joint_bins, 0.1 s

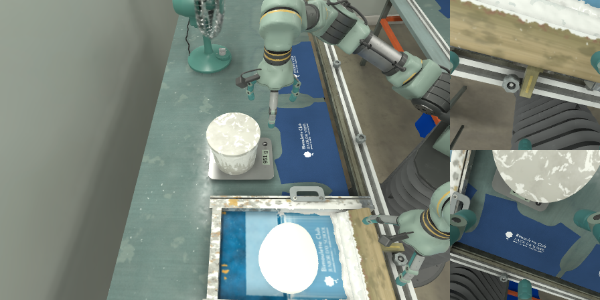R joints 145 60 -122 73 -132 150 -92, 428 -506 256, 0 1 -100, -76 -65 -1, 113, tips 0 -64 147, 56 32 147, -56 32 147. L joints 105 3 -87 88 -113 116 -43, 447 -69 102, 0 0 -100, 0 -100 0, 142, tips 0 82 147, 71 -41 147, -71 -41 147. Torso joints 268. Camera 830 -204 775, -34 -45 -82, -73 68 -7

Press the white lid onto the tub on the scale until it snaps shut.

done
